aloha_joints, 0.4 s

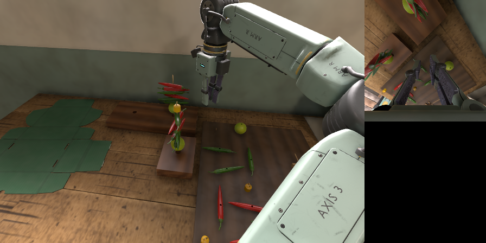R joints 49 116 -80 87 -64 101 -4, 741 -2 1039, 0 0 -100, 73 -68 0, 21. Torso joints 619. Base. Camera 240 13 1357, 75 11 -65, 15 -99 0
[0.855, 2.031, -1.388, 1.521, -1.115, 1.756, -0.071, 0.18, 0.619, 0.000, 0.000, 0.000]

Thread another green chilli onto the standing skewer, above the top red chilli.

[1.106, 1.975, -1.350, 1.749, -1.133, 1.702, 0.366, 0.18, 0.619, 0.000, 0.000, 0.000]
